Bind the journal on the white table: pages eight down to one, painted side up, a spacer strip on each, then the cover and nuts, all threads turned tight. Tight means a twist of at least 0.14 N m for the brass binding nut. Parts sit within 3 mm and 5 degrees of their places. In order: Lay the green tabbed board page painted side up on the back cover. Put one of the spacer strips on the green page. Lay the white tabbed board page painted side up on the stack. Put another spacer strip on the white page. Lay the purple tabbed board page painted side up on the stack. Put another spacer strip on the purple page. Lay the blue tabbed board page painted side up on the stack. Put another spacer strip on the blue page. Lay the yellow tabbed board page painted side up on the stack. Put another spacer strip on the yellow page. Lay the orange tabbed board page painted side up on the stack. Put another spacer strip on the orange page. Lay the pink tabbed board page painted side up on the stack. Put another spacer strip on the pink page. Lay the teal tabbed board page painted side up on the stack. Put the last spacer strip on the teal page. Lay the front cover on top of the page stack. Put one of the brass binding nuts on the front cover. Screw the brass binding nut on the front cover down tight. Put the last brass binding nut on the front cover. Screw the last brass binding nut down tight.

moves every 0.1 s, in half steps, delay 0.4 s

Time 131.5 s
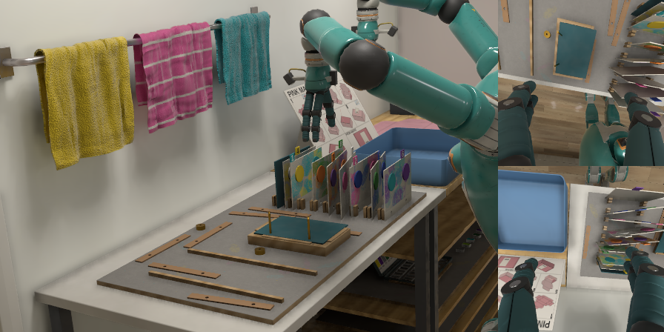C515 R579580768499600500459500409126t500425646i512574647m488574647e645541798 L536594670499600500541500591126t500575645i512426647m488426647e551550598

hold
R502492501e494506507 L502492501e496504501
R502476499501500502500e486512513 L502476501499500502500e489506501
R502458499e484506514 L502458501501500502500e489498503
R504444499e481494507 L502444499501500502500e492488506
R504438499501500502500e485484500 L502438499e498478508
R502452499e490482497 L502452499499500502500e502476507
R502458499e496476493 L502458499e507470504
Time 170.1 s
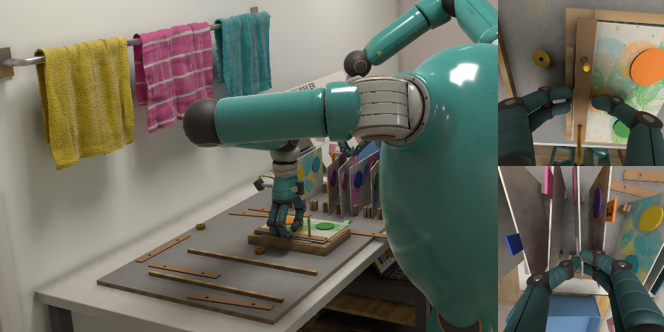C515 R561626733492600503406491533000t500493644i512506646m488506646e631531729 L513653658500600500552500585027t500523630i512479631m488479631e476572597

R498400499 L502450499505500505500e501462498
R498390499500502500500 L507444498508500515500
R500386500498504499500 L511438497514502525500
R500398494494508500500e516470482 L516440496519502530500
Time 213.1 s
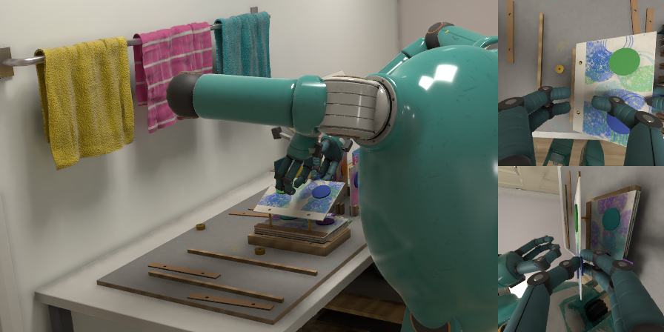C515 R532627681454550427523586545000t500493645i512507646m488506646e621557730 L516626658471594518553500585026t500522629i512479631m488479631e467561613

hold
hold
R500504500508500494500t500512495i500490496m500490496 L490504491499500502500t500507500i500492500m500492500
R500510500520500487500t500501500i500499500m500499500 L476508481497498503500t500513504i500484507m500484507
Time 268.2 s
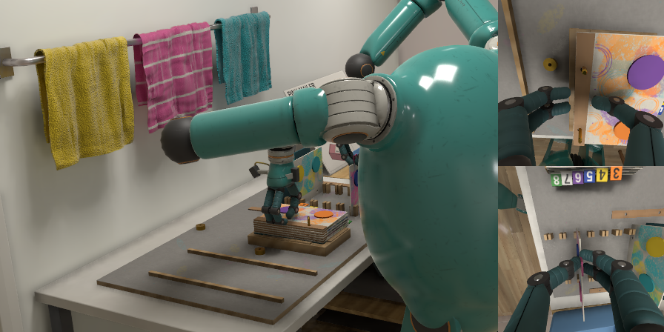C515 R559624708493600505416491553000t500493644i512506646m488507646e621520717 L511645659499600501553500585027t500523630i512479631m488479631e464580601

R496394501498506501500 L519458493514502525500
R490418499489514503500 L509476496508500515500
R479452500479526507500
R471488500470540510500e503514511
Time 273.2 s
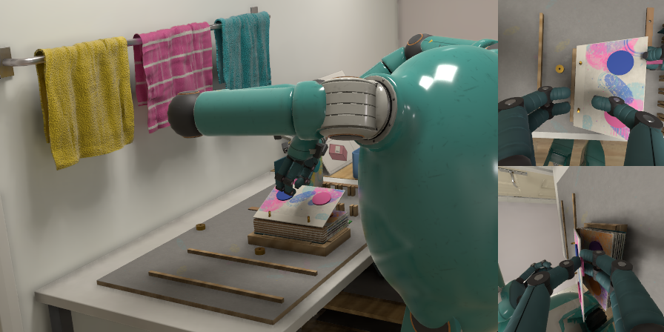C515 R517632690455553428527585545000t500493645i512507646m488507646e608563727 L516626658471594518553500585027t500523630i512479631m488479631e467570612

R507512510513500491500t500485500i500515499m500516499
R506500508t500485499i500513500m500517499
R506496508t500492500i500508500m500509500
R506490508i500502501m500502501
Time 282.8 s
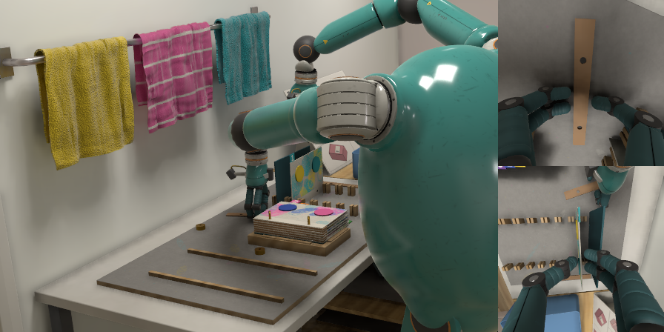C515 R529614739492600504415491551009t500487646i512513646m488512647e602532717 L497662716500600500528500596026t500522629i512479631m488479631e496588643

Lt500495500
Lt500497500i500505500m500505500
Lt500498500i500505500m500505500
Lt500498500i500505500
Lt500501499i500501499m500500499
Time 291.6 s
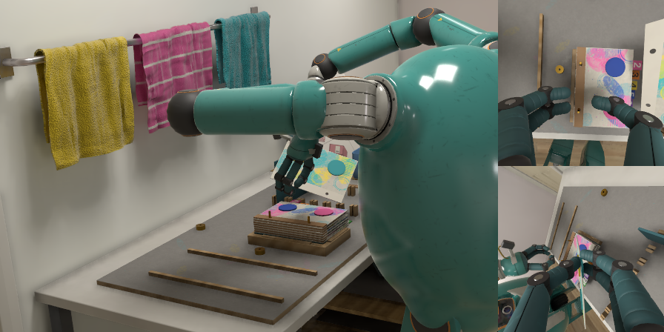C515 R521612713456559432504576565000t500493644i512506646m488507646e613554728 L516626658471594518553500585027t500523630i512479631m488479631e467570612

R481532464487504496500
R481522465
R483516472
R488510482
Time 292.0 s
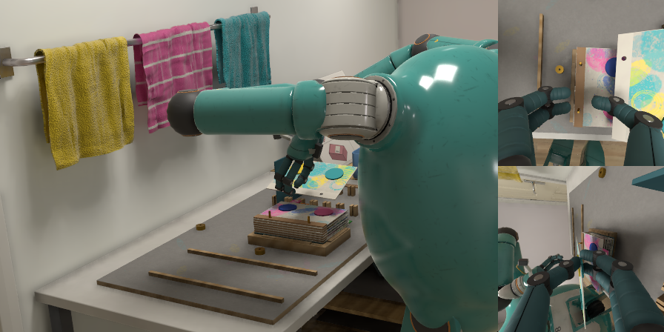C515 R521622708451541423520591535000t500493644i512506646m488507646e612565728 L516626658471594518553500585027t500523630i512479631m488479631e467570612

R494506490
Rm500481490
R500500500
hold
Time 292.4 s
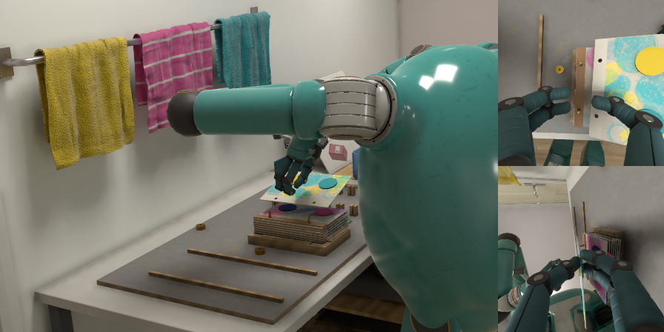C515 R517627701451537421522593529000t500493644i512506646m488507646e609570727 L516626658471594518553500585027t500523630i512479631m488479631e467570612

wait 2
R496500493
R490502485500498500500
R485504479
R484506477501498502500
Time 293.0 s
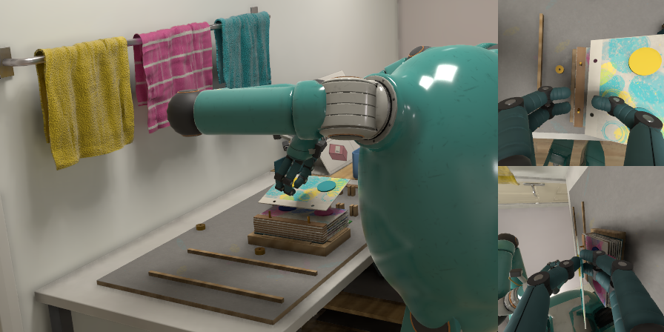C515 R516628700450537421522593529000t500493644i512506646m488507646e608571727 L516626658471594518553500585027t500523630i512479631m488479631e467570612

R489508480e485500494
R493508488500498500500e487500494
R495508496
R499514498
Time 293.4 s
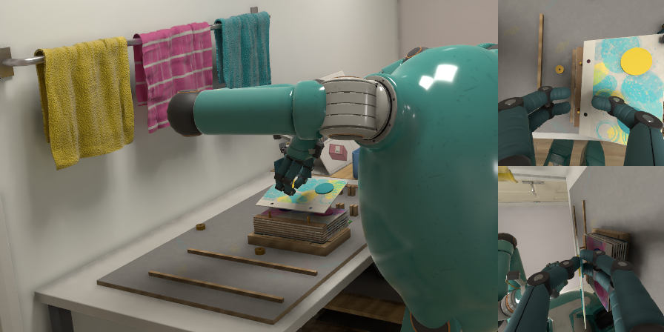C515 R514628696451537421522593530000t500493644i512506646m488507646e607571726 L516626658471594518553500585027t500523630i512479631m488479631e467570612

R500512500
R502512501
R500512500
R500510500
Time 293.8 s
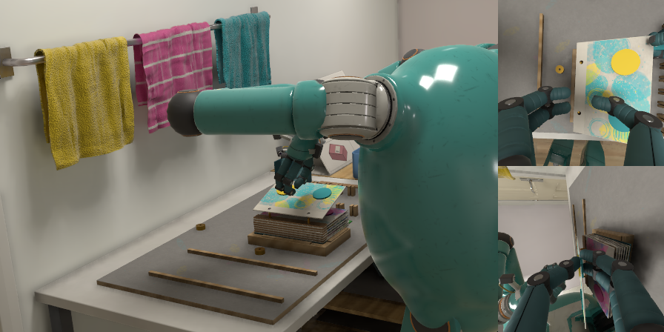C515 R512631694452537420521593530000t500493644i512506646m488507646e604572725 L516626658471594518553500585027t500523630i512479631m488479631e467570612

R500506500
hold
hold
R502504501508500494500t500517491i500487494m500485493 L491500489497500497500
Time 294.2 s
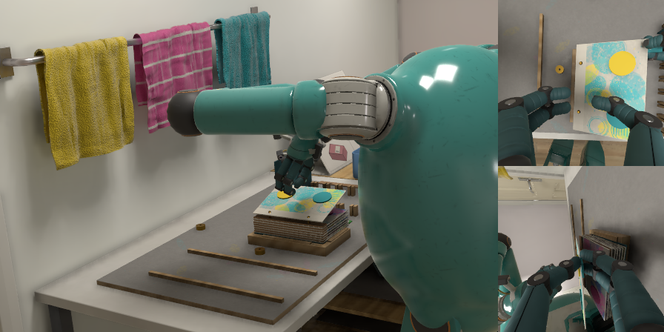C515 R512633694452537420521593531000t500493644i512506646m488507646e604574725 L516626658471594518553500585027t500523630i512479631m488479631e467570612

R501508502518500488500t500506497i500496498m500495498 L475498476494500492500
R502512507523500486500t500499500i500501500m500501500 L452498455492500485500
R506518510523500486500t500498500i500502500m500502500 L434498438489500480500
R509516513518500488500t500497500i500503500m500503500 L423496426486498475500
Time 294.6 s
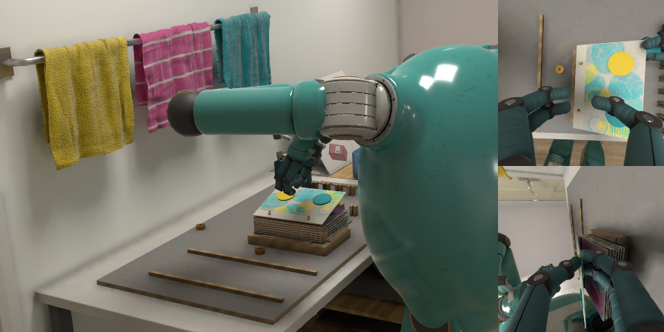C515 R513634694453539421522592532000t500493644i512506646m488507646e603573725 L515626657472594518553500585027t500523630i512479631m488479631e466569611

R508510515510500493500t500496500i500504500m500503499 L421496426484498475500
R509504513t500487500i500512500m500513499 L428496432486500477500
R506496510t500487500i500513500m500513499 L439496443488500482500
R506494510m500510500 L457498461493500488500
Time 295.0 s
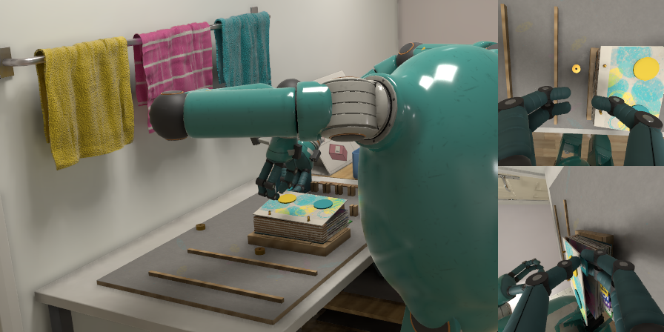C515 R513637695457554428530584545002t500491645i512508646m488510647e602568724 L505626647482598511553500585027t500523630i512479631m488479631e461567594

R506490510t500495500 L474500476496500493500
R504478507502500501500i500502501 L488500490497500497500
R501458502506498500500e502456501 L497500497
R501440498521492498500e496422493
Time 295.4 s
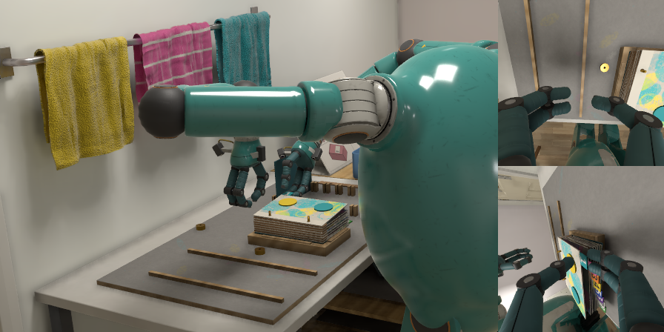C515 R515638698458557430532582547026t500478645i512520646m488522646e602565725 L490625632498600502553500585027t500523630i512479631m488479631e461558563

R497428497536486498500e489396480
R497430497545480496500
R499444498543480493500 L500500500
R497460497535484493500
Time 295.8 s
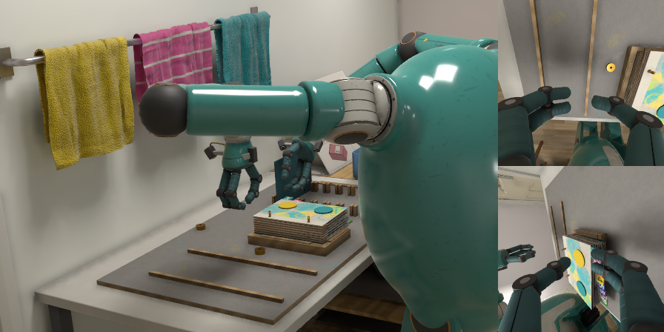C515 R516632700459560432532580551030t500476645i512523647m488523646e603561725 L488625631500600500553500585027t500523630i512479631m488479631e462558561

R499474498522490496500
R500488500509494498500
R500496500502498499500
hold
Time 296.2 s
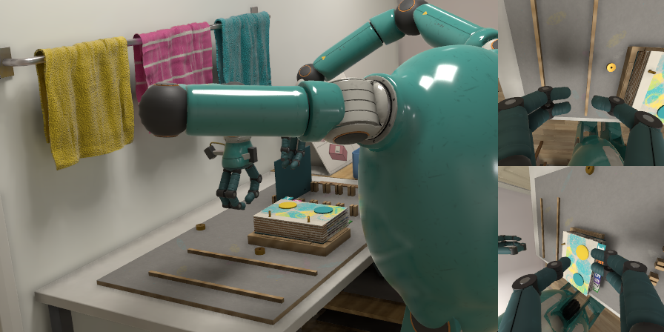C515 R516618699469580449525559577030t500476645i512523647m488523646e600539719 L488625631500600500553500585027t500523630i512479631m488479631e462558561

hold
Ri500501500
Rt500492503i500508502m500508503
Rt500479505i500523504m500524505
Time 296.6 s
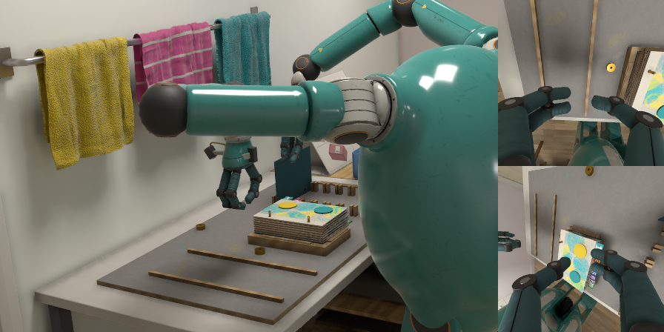C515 R516616699472584454524553581030t500476645i512522647m488523646e598533716 L488625631500600500553500585027t500523630i512479631m488479631e462558561

Rt500459503i500540502m500536503
Rt500457498i500542498m500543498
Rt500467495i500529496
Rt500484496i500517496m500519496
Rt500493498
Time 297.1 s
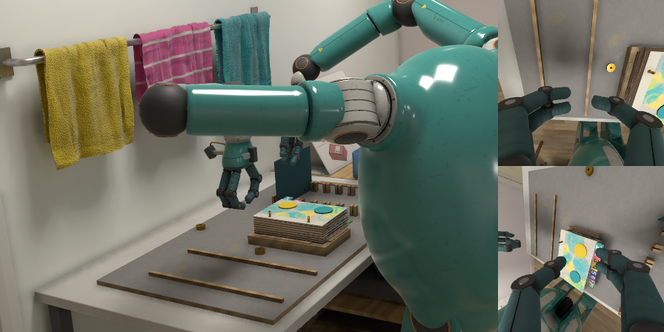C515 R516616699472584453524553581055t500464649i512535650m488536651e598533716 L488625631500600500553500585027t500523630i512479631m488479631e462558561

hold
R501502502t500504499i500496499m500497499
R507506510502500499500t500512500i500489500m500488500
R516512525505502495500t500512500i500489500
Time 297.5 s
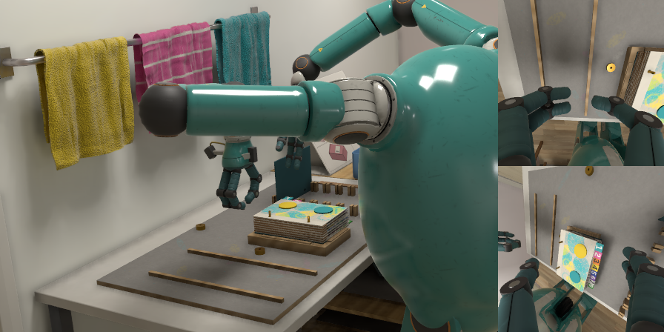C515 R516616699472584453524553581126t500425646i512572647m488573647e598533716 L488625631500600500553500585027t500523630i512479631m488479631e462558561

R532520548508504492500t500511500i500489500m500490500
R545528571511506489500t500508500i500489500m500490499e513498506
R553536585514508485500t500506500i500489500m500490500
R556538589516508486500t500505500i500489500m500490500e519512514
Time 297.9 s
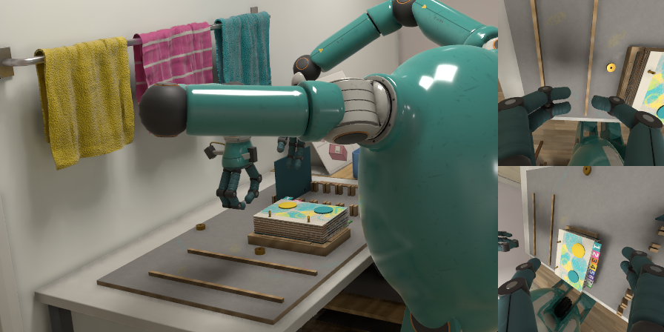C515 R517617701473585455524552582117t500432646i512566647m488566647e598534716 L488625631500600500553500585027t500523630i512479631m488479631e462558561

R558540589516508486500t500506500i500489499m500489500e525522522
R558538589516510486500t500507500i500489495m500490497e525526522
R558540589517510484500t500508499i500488490m500489493e525532522
R556536590518510486500t500508500i500487485m500488487e524530519
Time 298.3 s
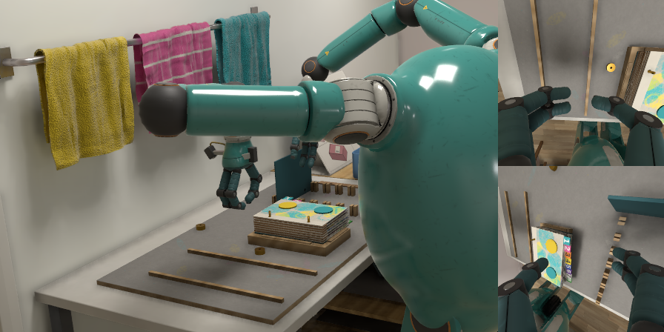C515 R526624717478591464532542585094t500442646i512553647m488554647e601534717 L488625631500600500553500585027t500523630i512479631m488479631e462558561

R558540589518510486500t500509496i500489488m500488486e522534519
R558540591518510486500t500509493i500490493m500489490
R556538589518508486500t500509490i500490498m500490495e511532511
R557540587518508486500t500512486i500494499m500490498e511536513
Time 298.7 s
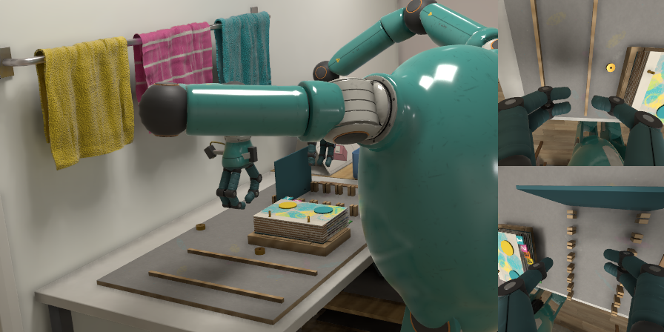C515 R539632736486596476542527586072t500450646i512538640m488540643e606539722 L488625631500600500553500585027t500523630i512479631m488479631e462558561

R551534579517508490500t500511490i500494500m500494500e507532510
R542526566515506492500t500509494m500496500
R527516545510504494500t500506498m500498500
R518516524505504495500t500505500i500499500
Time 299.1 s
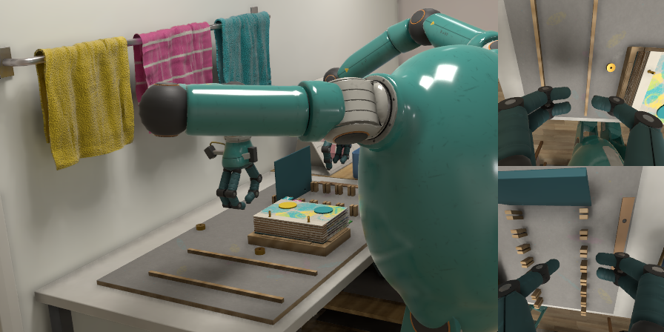C515 R552641756495599490550512586048t500462638i512526631m488527631e610547725 L488625631500600500553500585027t500523630i512479631m488479631e462558561

R507506512t500505500
Rt500505499i500498499m500499499
R500500500t500506499i500497499m500497499
Rt500500499i500499500m500499500
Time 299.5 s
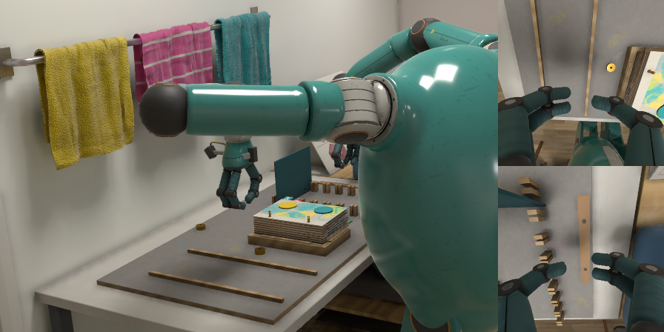C515 R560646769499600498554502584032t500473629i512522631m488522631e611553727 L488625631500600500553500585027t500523630i512479631m488479631e462558561

Rt500500501i500501500m500501500
hold
Rm500501500
hold
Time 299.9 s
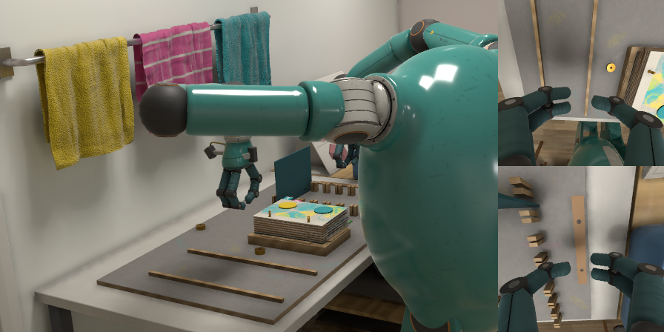C515 R560646770500600500555500584024t500479629i512520630m488520630e611554727 L488625631500600500553500585027t500523630i512479631m488479631e462558561

R500502500
R498512499
R496524499
R496544501
R495558503502500501500
R498554501
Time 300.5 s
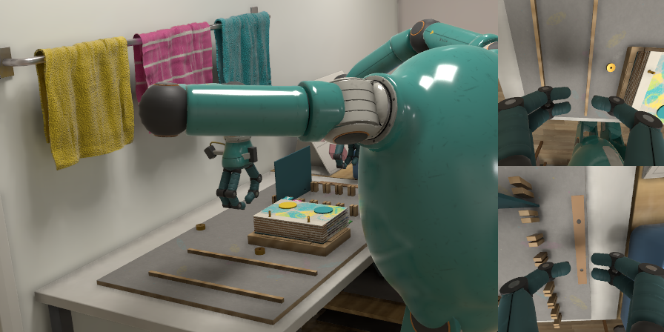C515 R560647770500600500555500584027t500478630i512521631m488521630e611554727 L488625631500600500553500585027t500523630i512479631m488479631e462558561

R498538501
R500522500
R501512498
hold
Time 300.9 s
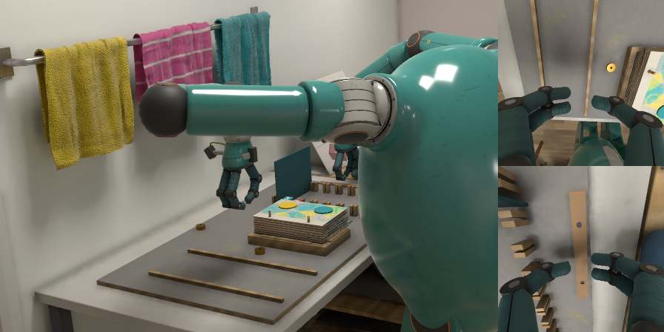C515 R559657770500600500555500584027t500478630i512521631m488521630e609561727 L488625631500600500553500585027t500523630i512479631m488479631e462558561

hold
hold
hold
R500502500
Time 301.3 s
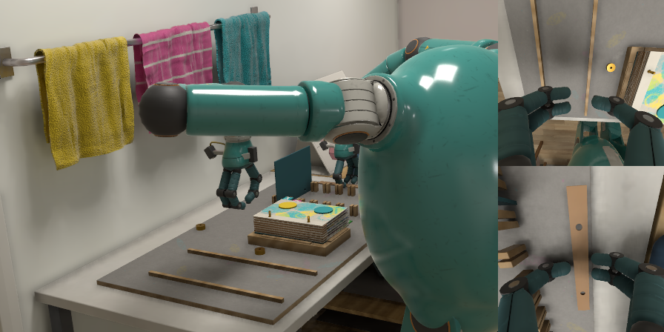C515 R559661770500600500555500584027t500478630i512521631m488521630e607565727 L488625631500600500553500585027t500523630i512479631m488479631e462558561

hold
R500504500
hold
hold
Rt500505500i500495500m500495500
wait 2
Rt500503500i500495500m500495500
Rt500503500i500495500
Rm500495500
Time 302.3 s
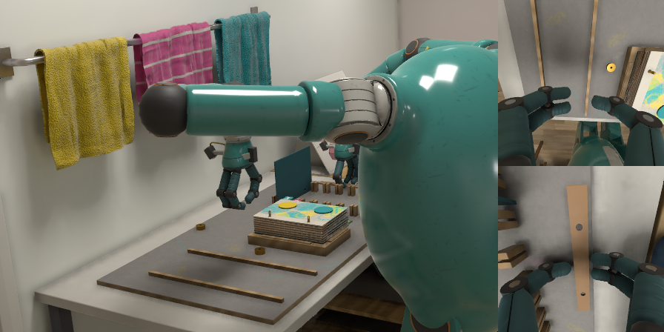C515 R559661770500600500555500584023t500479629i512520630m488520630e607565727 L488625631500600500553500585027t500523630i512479631m488479631e462558561

Rt500499500i500500499m500499500
Rt500501499i500499499m500499499
R500496500t500502498i500498499m500498499
R500480500t500503498i500497499
R500450500t500503499m500497499
R498420499i500497499
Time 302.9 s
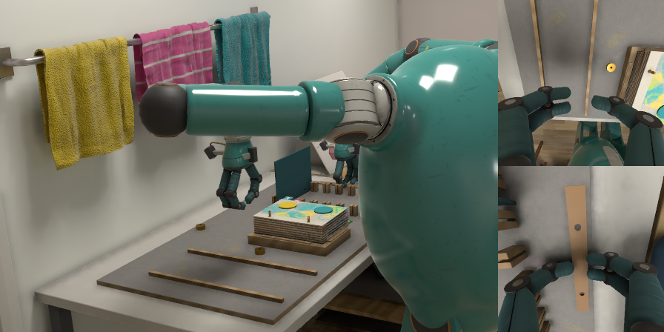C515 R559661770500600500555500584016t500482630i512515630m488515631e607565727 L488625631500600500553500585027t500523630i512479631m488479631e462558561

R499398498t500504499i500496499m500496499
R497392495t500505498m500496498
R492398483i500495498m500495498
R485416465t500506497
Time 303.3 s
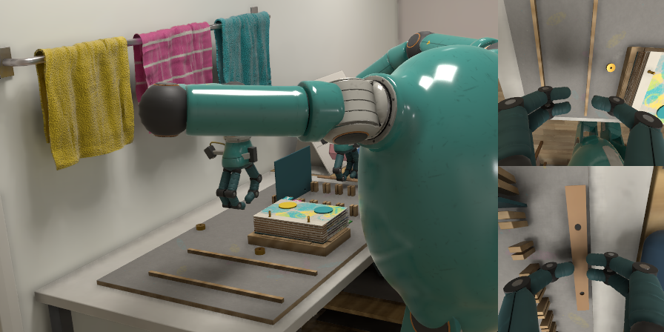C515 R559651770500600501555500584015t500483629i512515630m488515630e610558727 L488625631500600500553500585027t500523630i512479631m488479631e462558561

R475436441
R466456420498498499500
R460470406
R456478396
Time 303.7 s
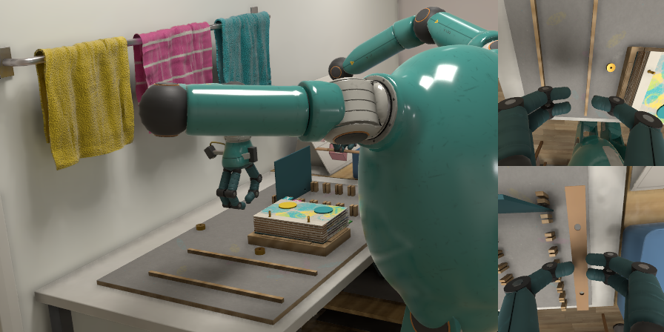C515 R558632767500600501555500584015t500482630i512514631m488514631e613546726 L488625631500600500553500585027t500523630i512479631m488479631e462558561

R455480394
R454478391
R454482391
R455488394
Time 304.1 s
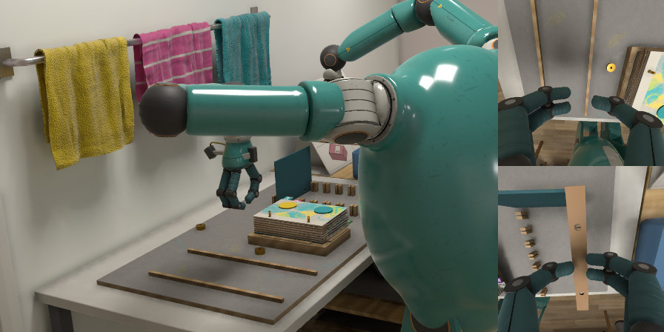C515 R551623749500600500554500584015t500482630i512514631m488514631e614535723 L488625631500600500553500585027t500523630i512479631m488479631e462558561

R457498394
R456508396e448484465
R456520396e440490460
R456530396498498501500e439500460
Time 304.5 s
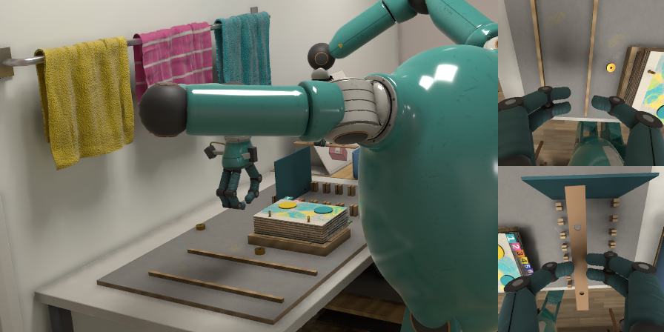C515 R540619723500600501554499584015t500482630i512514631m488514631e606525715 L488625631500600500553500585027t500523630i512479631m488479631e462558561

R456536396e435508459
R458538397e432514454
R458540397
R456532398
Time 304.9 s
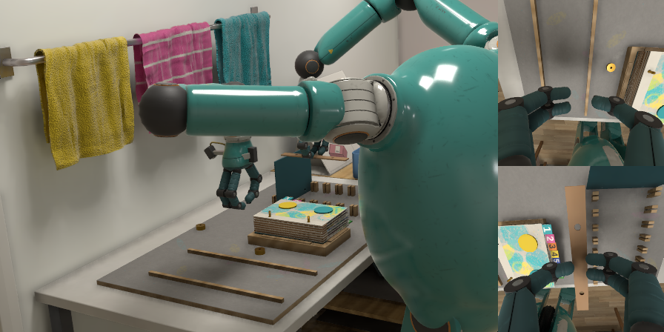C515 R532622704500600501554499584015t500482630i512514631m488514631e596523709 L488625631500600500553500585027t500523630i512479631m488479631e462558561

R461536404
R468532416
R474524437
R483514458
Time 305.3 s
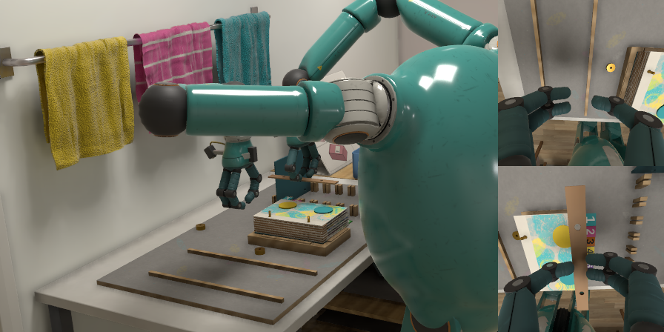C515 R523630681500600500553500585015t500482630i512514631m488514631e582526699 L488625631500600500553500585027t500523630i512479631m488479631e462558561

R491508479
R498502493
hold
R500500500
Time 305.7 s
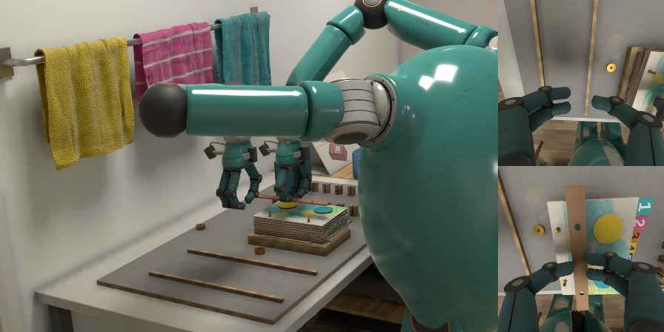C515 R516636665500600500553500585015t500482630i512514631m488514631e571531689 L488625631500600500553500585027t500523630i512479631m488479631e462558561

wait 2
R499502496
R496504493
R494508486
R493510479
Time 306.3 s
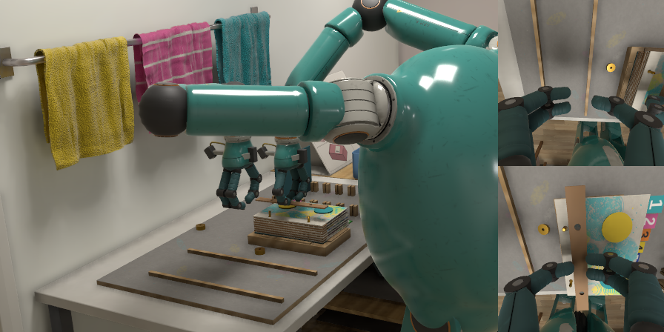C515 R516637663500600500553500585015t500482630i512514631m488514631e569532687 L488625631500600500553500585027t500523630i512479631m488479631e462558561

R493512479
R494512484
R498512491
R499512496
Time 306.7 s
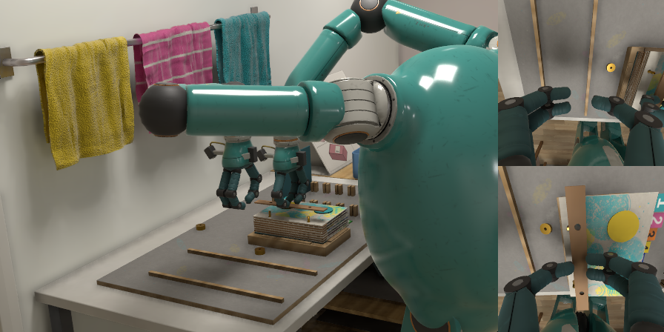C515 R514638660500600500553500585015t500482630i512514631m488514631e568533685 L488625631500600500553500585027t500523630i512479631m488479631e462558561

R500512500
R500510500
R500510500
R500510500
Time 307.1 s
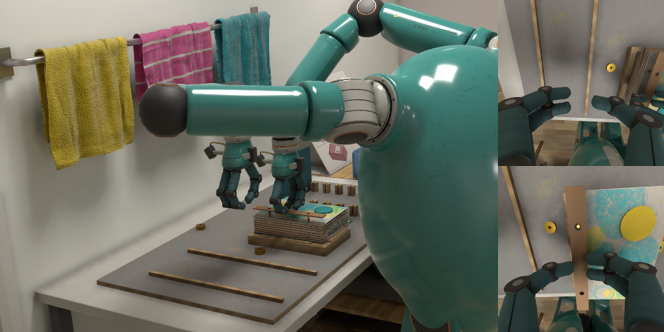C515 R514641658500600500553500585015t500482630i512514631m488514631e566535683 L488625631500600500553500585027t500523630i512479631m488479631e462558561

R499508502
R499506502
R500502500
hold
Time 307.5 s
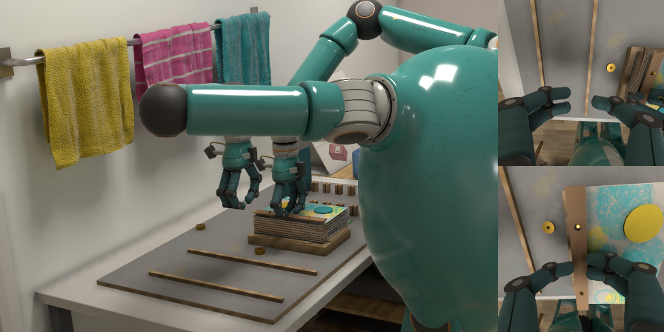C515 R514643658500600500553500585015t500482630i512514631m488514631e565536683 L488625631500600500553500585027t500523630i512479631m488479631e462558561

hold
Rt500503499i500497499m500498499
Rt500501500i500499500m500499500
Rt500498500i500502500m500502500
Rt500497500i500503500m500503500
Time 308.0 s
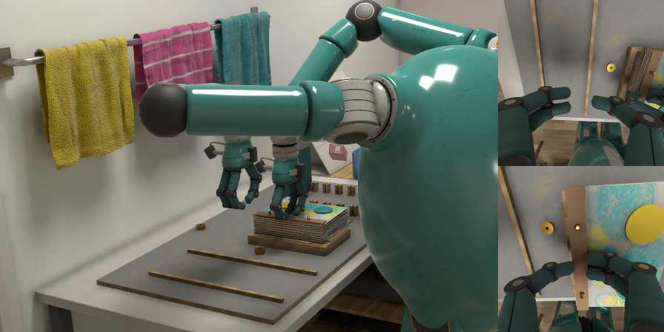C515 R514644658500600500553500585015t500482630i512514631m488514631e565537683 L488625631500600500553500585027t500523630i512479631m488479631e462558561

Rt500495500i500505500m500505500
Ri500506500m500506500
hold
hold
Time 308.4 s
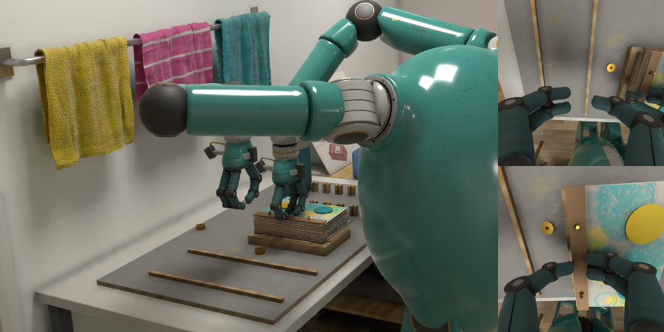C515 R514644658500600500553500585016t500482630i512515631m488515631e565537683 L488625631500600500553500585027t500523630i512479631m488479631e462558561

hold
hold
R499494502
R501482504500498500500
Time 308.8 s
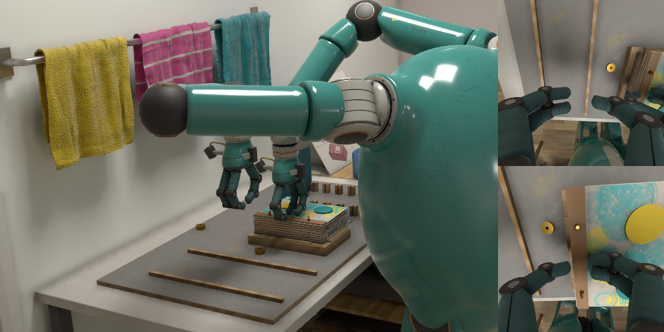C515 R514644658500600500553500585026t500478630i512521631m488521631e565537683 L488625631500600500553500585027t500523630i512479631m488479631e462558561

R511464522500486500500e519472514
R524446548500470500500
R536434572500456500500
R543432585500446500500
R545432592501444498500
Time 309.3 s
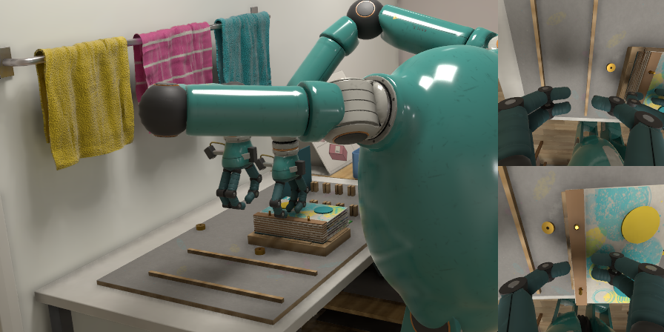C515 R514641659500600500552500586027t500477630i512521631m488521631e566536684 L488625631500600500553500585027t500523630i512479631m488479631e462558561

R545430592501442498500
R542434587501444498500
R539440577500450500500e569484542
R529454560500462500500
